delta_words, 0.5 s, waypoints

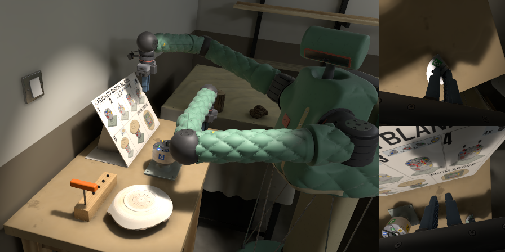R -151 498 1332, 0 100 0, 24 0 97, 14. L 139 713 1359, 0 100 0, 83 0 57, 8. Camera 739, 4 45 89, 100 -10 0

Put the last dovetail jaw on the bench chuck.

R near 1 L left 73 up 85 near 99 cw 6 close 8
